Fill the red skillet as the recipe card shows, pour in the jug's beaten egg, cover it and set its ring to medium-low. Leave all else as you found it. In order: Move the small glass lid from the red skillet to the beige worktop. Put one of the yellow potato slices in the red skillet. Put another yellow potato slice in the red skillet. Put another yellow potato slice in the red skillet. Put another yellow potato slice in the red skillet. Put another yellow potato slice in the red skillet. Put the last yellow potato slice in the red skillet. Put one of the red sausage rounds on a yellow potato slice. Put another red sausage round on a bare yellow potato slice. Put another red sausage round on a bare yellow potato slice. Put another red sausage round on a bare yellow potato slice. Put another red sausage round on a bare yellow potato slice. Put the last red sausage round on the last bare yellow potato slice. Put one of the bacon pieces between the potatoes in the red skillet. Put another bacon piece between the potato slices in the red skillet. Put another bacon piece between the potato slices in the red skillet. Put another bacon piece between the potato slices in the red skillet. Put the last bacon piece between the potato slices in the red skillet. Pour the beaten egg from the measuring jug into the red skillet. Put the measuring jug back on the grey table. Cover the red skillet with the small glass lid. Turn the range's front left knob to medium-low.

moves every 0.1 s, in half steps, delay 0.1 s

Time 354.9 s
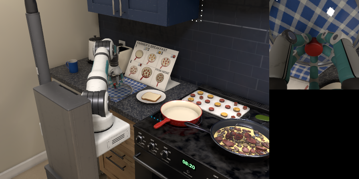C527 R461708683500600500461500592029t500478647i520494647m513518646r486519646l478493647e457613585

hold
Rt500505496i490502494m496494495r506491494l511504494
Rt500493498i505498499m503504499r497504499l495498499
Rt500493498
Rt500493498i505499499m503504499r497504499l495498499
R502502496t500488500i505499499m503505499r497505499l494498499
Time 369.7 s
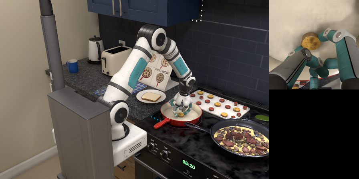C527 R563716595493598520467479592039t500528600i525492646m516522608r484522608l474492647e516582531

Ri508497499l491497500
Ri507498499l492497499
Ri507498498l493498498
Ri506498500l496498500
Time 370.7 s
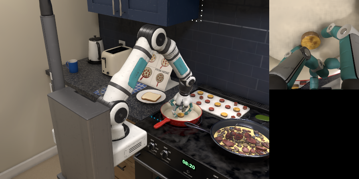C527 R563716595493598520467479592039t500528600i533489647m516522608r484522608l467489647e516582531

R500468496
R502436500
R511422511506506501500
R522426528510512503500
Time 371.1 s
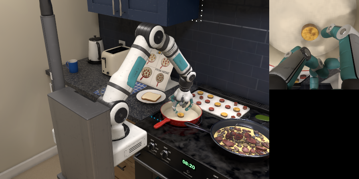C527 R564705596493597522469477592039t500528600i533489647m516522608r484522608l467489647e513578528

R538452549514514505500
R550482568519516506500
R555498576520518504500
R555500576522520504500
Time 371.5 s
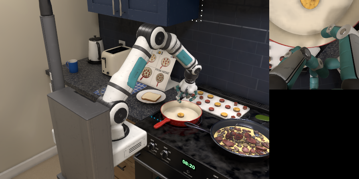C527 R574699611493594535482465592039t500528600i533489647m516522608r484522608l467489647e517583531

R553498576522522502500
R555500576524522502500
R555500576524520500500
R555500576524520500500
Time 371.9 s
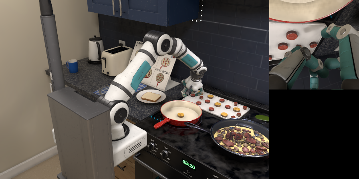C527 R586699629498586550497450586039t500528600i533489647m516522608r484522608l467489647e523593537

R553502578524520498500
R553506576522520498500
R548514570520518498500
R543522563518516496500
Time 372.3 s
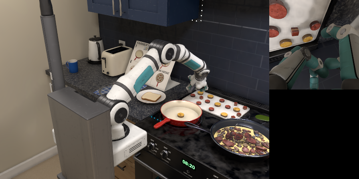C527 R598700646506578563508437577039t500528600i533489647m516522608r484522608l467489647e529605543

R536526551516514497500
R528524542512510497500
R516514523508506497500
R504504506
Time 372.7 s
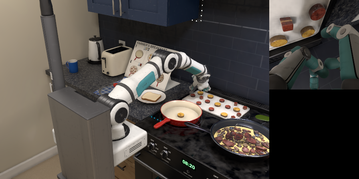C527 R604705656512572568513431571039t500528600i533489647m516522608r484522608l467489647e531617547

hold
hold
R509506513
R519512531
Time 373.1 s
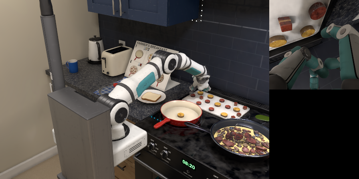C527 R605706657512572568513430571039t500528600i533489647m516522608r484522608l467489647e532619548

R521518534
R516520527
R509524517
R507524507
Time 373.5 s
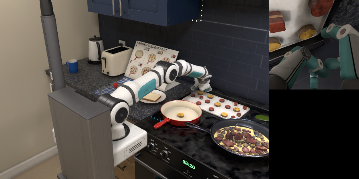C527 R609711664512572568513431571039t500528600i533489647m516522608r484522608l467489647e533634551

R502522502
R500518498
R500510496
R500500496
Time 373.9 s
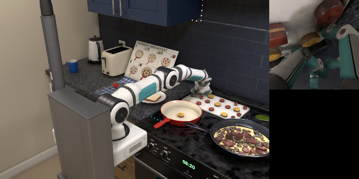C527 R609716665512572568513431571039t500528600i533489647m516522608r484522608l467489647e534639552

hold
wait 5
Ri492503500l508503500
hold
hold
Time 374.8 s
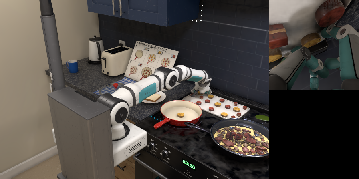C527 R609716665512572568513431571039t500528600i530490647m516522608r484522608l470490647e534639552

R500496496l503501500
Ri497500499l503500500
Ri496500499l504501499
Ri495500498l505501499
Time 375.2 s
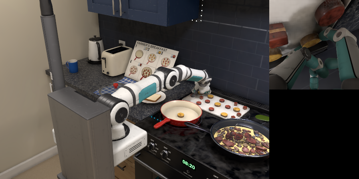C527 R609715665512572568513431571039t500528600i526492647m516522608r484522608l474492647e534639552

Ri494501498l506501498
Ri494501497l506501497
Ri493501497l507501496
hold
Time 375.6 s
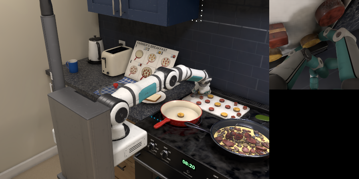C527 R609715665512572568513431571039t500528600i526492647m516522608r484522608l475492647e534639552

hold
R498462496500498500500
R496428494500494500500
R486412481500486500500
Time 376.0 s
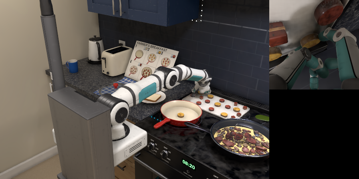C527 R609713665512572568512431571039t500528600i525492646m516522608r484522608l475492646e534637551

R473420466498476500500
R458444449498470500500
R440478435498468502500
R432494425498466500500
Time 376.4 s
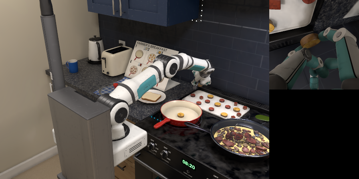C527 R602696657499573569498431573039t500528600i525492646m516522608r484522608l475492646e532615545

R429498422498464500500
R427500422498462502500
R427500422498460502500
R429500422498460500500
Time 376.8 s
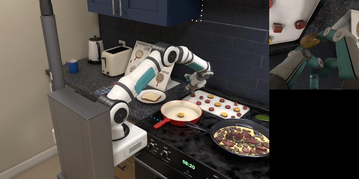C527 R585696640481573566479432570039t500528600i525492646m516522608r484522608l475492646e529601538

R429500422500462500500
R427500422500462502500
R429500422500464504500
R432502425500468502500
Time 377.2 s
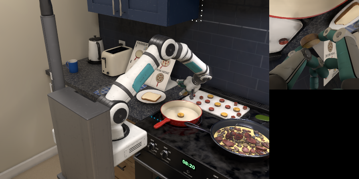C527 R569696623464573558460432561039t500528600i525492646m516522608r484522608l475492646e526592532

R436504431500470502500
R449518446500478502500
R467534463500486502500
R482528479498492502500
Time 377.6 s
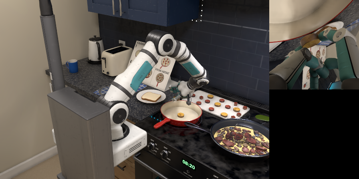C527 R556699610453572551450431552039t500528600i525492646m516522608r484522608l475492646e525588530

hold
R500500496500498500500
hold
hold
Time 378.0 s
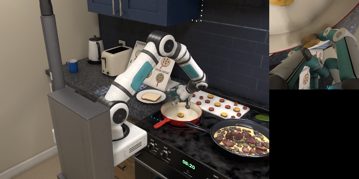C527 R555702608451572549450430551039t500528600i525492646m516522608r484522608l475492646e526589530

hold
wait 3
R500500500
hold
R500498498
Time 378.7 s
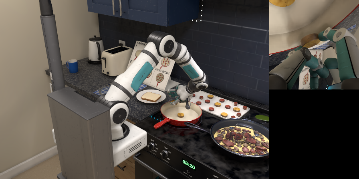C527 R555702609451572549450431551039t500528600i525492646m516522608r484522608l475492646e526589530

hold
R500504496
R500520496
R500532498
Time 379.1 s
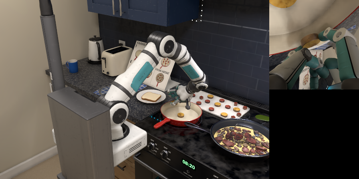C527 R555704608451572549449431551039t500528600i525492646m516522608r484522608l475492646e526591531

R500532498
R500530496
R500526496
R500522498
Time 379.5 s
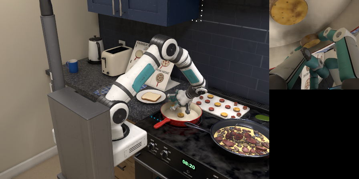C527 R555711608451572549450430551039t500528600i525492646m516522608r484522608l475492646e529595533

R500520498500500498500
R500514498
hold
hold
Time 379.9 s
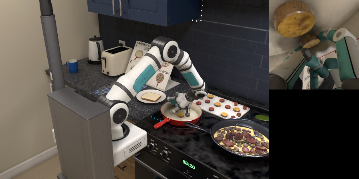C527 R556715609452572549449431551039t500528600i525492646m516522608r484522608l475492646e530596533

hold
Ri509497500l492497499
Ri508497499l493498499
Ri508498499l493498498
Ri504499500l494498501
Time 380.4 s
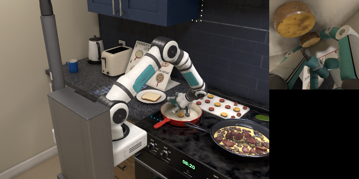C527 R555715608452572549449431551039t500528600i532489646m516522608r484522608l469490645e530596533

Ri501500501l497499502
Rl499499502
Rl501500501
Ri499500500
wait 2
R498468498
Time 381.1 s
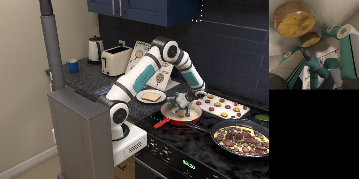C527 R556715608452572549449431551039t500528600i533489647m516522608r484522608l467489646e530596533

R502434498498496498500
R520420502489484489500
R541428509480470478500
R563456515477462468500
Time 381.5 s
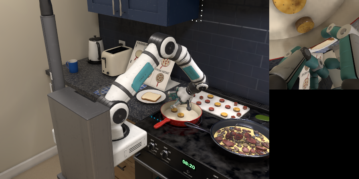C527 R559702609452578541441437550039t500528600i533489646m516522608r484522608l467489646e525591532

R578484518477460464500
R580498515479460464500
R575500514483458461500
R575502512487456459500
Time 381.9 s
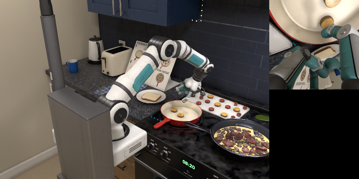C527 R576699612467593514414464536039t500528600i533489646m516522608r484522608l467489646e527600540

R575502512491456461500
R579504509493454460500
R581504509497454460500
R585506509501454462500
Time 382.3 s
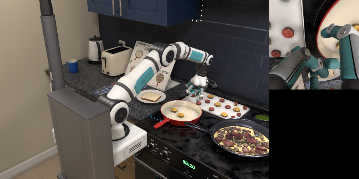C527 R591699614490600501401490510039t500528600i533489646m516522608r484522608l467489646e528606544

R589510509503452466500
R587518507505456469500
R581526505508462473500
R569530504508468479500
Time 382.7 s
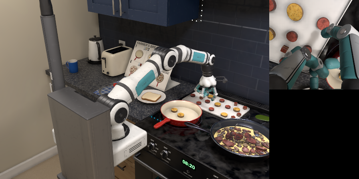C527 R613702617517598505406518472039t500528600i533489646m516522608r484522608l467489646e532614545

R554528501507476485500
R530516501503486490500
R508504499502496496500
R498500498
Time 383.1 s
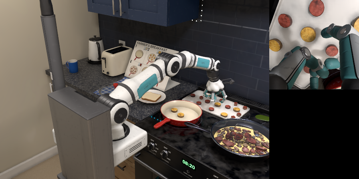C527 R623707618525596511413527459039t500528600i533489646m516522608r484522608l467489646e535619545

hold
hold
hold
R504514506
R511528515
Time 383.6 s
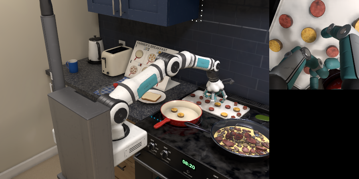C527 R623708618525596512413527460039t500528600i533489646m516522608r484522608l467489646e535621545

R509534515
R505530508
R500524500502500498500
R500518498
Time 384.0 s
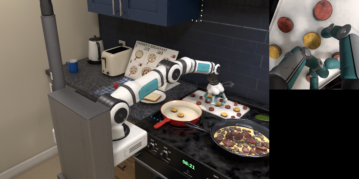C527 R625715621525596512413527460039t500528600i533489646m516522608r484522608l467489646e536630547

R498510498
hold
hold
hold
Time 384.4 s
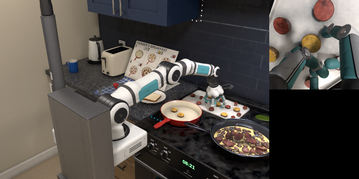C527 R625717621525596512413528460039t500528600i533489646m516522608r484522608l467489646e536630547

hold
R500498496i492503500l508503500
hold
hold
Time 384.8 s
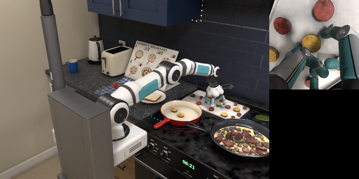C527 R625717621525596512413528460039t500528600i528491647m516522608r484522608l472491647e536630547

Ri497501500l503501500
Ri497500500l503500500
Ri496500499l504500499
Ri495500499l505500499
Ri495501498l506500498
Ri494501498l507501498
Ri494501497l507501497
hold
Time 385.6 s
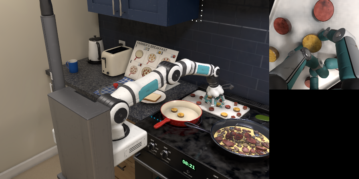C527 R625717621525596512413528460039t500528600i526492647m516522608r484522608l475492647e536630547

hold
R500464498
R496428496498498500500
R481412490498494500500
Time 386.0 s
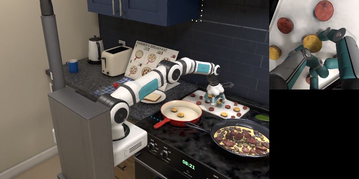C527 R625710621525596512413528459039t500528600i526492647m516522608r484522608l475492647e536626547

R460420483500490500500
R442446479500490500500
R429478472500490500500
R421496469500488500500
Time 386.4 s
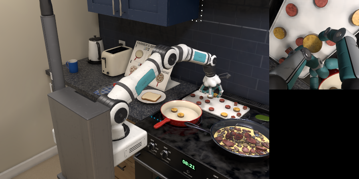C527 R613699617525596514417528453039t500528600i526492647m516522608r484522608l475492647e528604542

R411496465500488502500
R402496462498488502500
R400498462498486502500
R405500464500486502500
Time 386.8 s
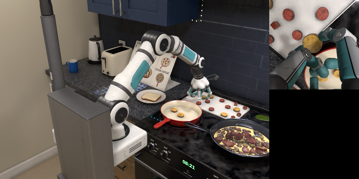C527 R592698610523596516422528444039t500528600i526492647m516522608r484522608l475492647e517586536

R411502465500488502500
R423510470500492502500
R446526478500494500500
R469532485
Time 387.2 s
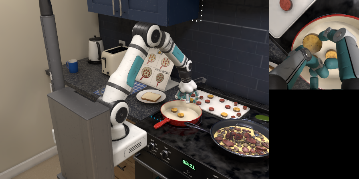C527 R577700604522596518426528439039t500528600i526492647m516522608r484522608l475492647e510579532

R487518491498498502500
hold
hold
hold
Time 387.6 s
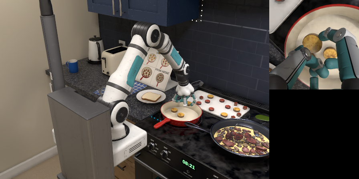C527 R574704603521596517426527438039t500528600i526492647m516522608r484522608l475492647e510579532

R502514498
R502530500502502500500
R502536498
R500532498
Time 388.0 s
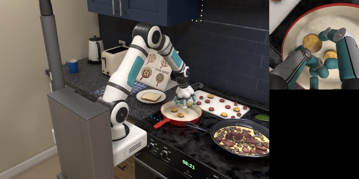C527 R574710603521596517426527439039t500528600i526492647m516522608r484522608l475492647e511581534

R500528496
R500524498
R500518498
R500516496
